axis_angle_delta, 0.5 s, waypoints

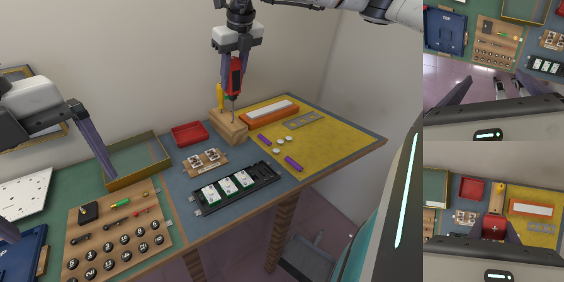R 541 -342 233, 24 -9 -97, -37 -93 0, 42. L 478 156 243, 0 0 -100, 0 -100 0, 128. Base. Camera 179 126 474, 56 -55 -62, -74 -66 -9

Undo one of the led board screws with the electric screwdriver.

right position: -12.1 11.9 -1.0; rotation: 0.47 0.88 -0.10 0.2; gripper: 3.2
left position: 0.0 0.0 0.0
